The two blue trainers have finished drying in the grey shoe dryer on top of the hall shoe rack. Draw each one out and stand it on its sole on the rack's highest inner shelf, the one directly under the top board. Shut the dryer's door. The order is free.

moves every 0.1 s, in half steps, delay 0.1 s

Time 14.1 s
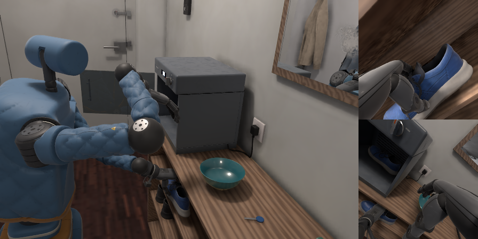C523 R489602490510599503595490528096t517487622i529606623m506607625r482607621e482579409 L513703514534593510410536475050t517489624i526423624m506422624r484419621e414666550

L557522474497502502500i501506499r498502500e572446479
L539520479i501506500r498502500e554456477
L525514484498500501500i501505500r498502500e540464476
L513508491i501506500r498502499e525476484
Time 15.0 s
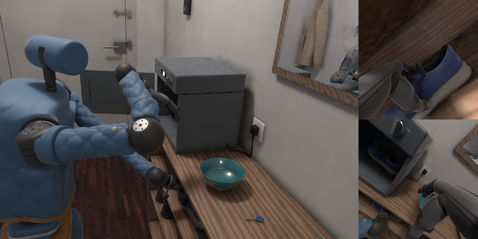C523 R489602490510599503595490528096t517487622i529606623m506607625r482607621e482579409 L527710508533594509409534475050t517489624i526423624m506422624r484419621e427655545

L497496499t500501500i500501500m500500501r500500499
Li500499500m500499500r500499500e508492502
L498496501t500501500i500498500m500498500r500498500
Lt500501500i500497500m500497500r500497500
Lt500502500i500497500m500496500r500496500
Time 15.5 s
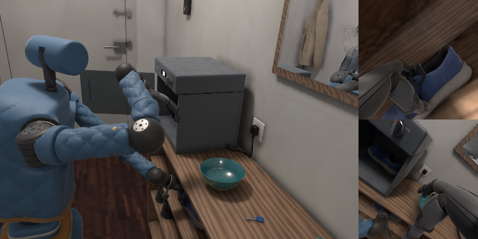C523 R489602490510599503595490528096t517487622i529606623m506607625r482607621e482579409 L527710507533594509409534475054t517491624i526421624m506421625r484418621e428655545

Lt500508500i501490500m500490500r499491500
Lt500512500i501486501m500486500r499488500
L496488505501500497500t500515499i502483500m500483499r499485500
L492478510501500494500t501517497i502484499m500483500r499487501e504496524
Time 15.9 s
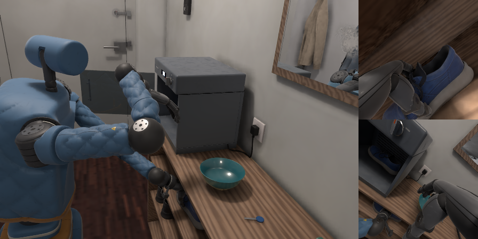C523 R489602489510599503595490528096t517487622i529606623m506607625r482607621e482579409 L527709508534594509410535475082t516504624i528405625m506405625r483404621e428655546

L482468517503500491500t501510498m500488500e504494546
L472456526503498486500t500504499i501494499r499494500e494502557
L449456524503498483500e474518563
L421462518506500484500e458528564
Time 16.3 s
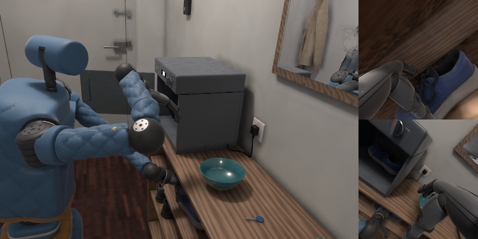C523 R489602490510599503595490528096t517487622i529606623m506607625r482607621e482579409 L520701512543590512414544475096t517513622i529394624m506394625r482394621e425656559

L403464513506500487500e452528558
L399462507504500488500e451524549
L401460503503500491500e452524536
L407456501503498493500e454524525
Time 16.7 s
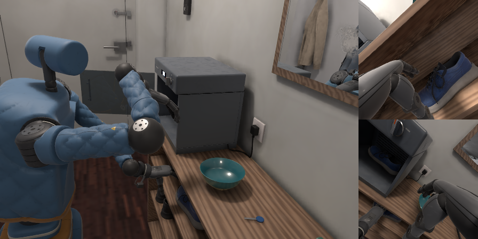C523 R488602490510599503595490528096t517487622i529606623m506607625r482607621e482579409 L502693514550585514418552477096t517513622i529395624m506393625r482393621e417661568

L426458501502498496500
L450466500503500498500
L471478500
hold
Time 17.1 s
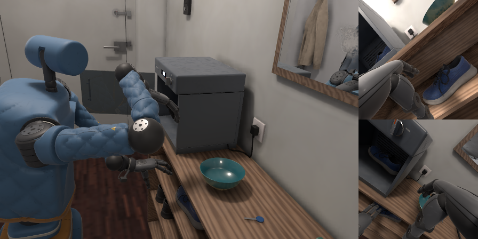C523 R488602490510599503595490528096t517487622i529606623m506607625r482607621e482579409 L488685514553583516420555478096t517513622i529395624m506393625r482393621e409664573

hold
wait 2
L497496499
Le480516487
Le457530475
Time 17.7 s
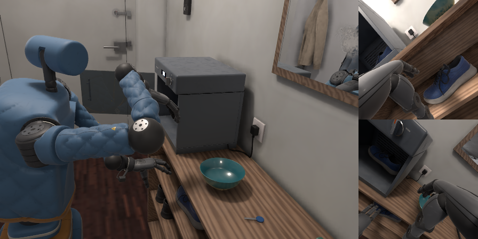C523 R489602490510599503595490528096t517487622i529606623m506607625r482607621e482579409 L487685514553583516420555478096t517513622i529395624m506393625r482393621e409664573

Le453532469
Le454530466
Le453530461
Le454526459
